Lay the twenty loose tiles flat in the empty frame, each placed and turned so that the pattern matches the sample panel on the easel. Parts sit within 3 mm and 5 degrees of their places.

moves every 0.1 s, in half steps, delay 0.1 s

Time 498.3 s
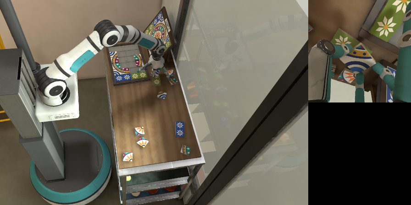C557 R532866548503600507535492593054t500465647i606466636m521527647r480528647l401468640e465740496

R440504534502584500500
R442506534502582500500
R444508534502578498500
R448510530502572498500
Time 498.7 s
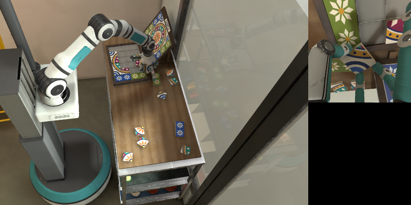C557 R520868555508600505582491557054t500465647i606466636m521527647r480528647l401468640e458737502

R456516525502560498500
R467518516502544500500
R481516509502526500500t500505498m499497499r500496499
R492508505502512500500
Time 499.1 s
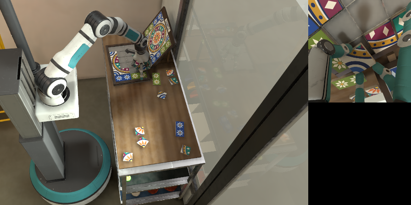C557 R513871559510599503596490527054t500465647i606466636m521527647r480528647l401468640e455737505

R496502500
hold
hold
hold
R500508498498502498500
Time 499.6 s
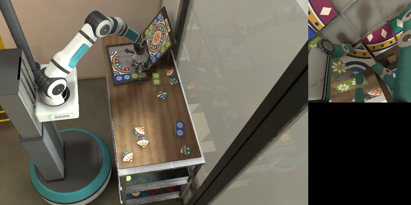C557 R512873560510599503596489525054t500465647i606466636m520528647r479528647l401468640e455738506

R500518498t500504499m499497499r500497499
R498518498t500501500m500499500r500499500
R498510496t500499500m501500500r500501500
R498504496m501501500
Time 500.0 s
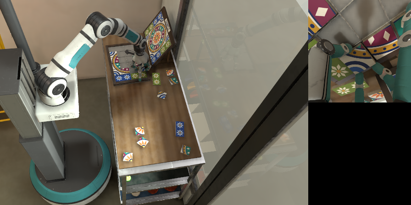C557 R512876560511599502597489524055t500464647i606466636m521528647r479528647l401468640e456740507

Rt500499500m501501500r499501500
Rm501502500
Rt500497500m502503500r497503500
Rt500495500m503505500r497503500
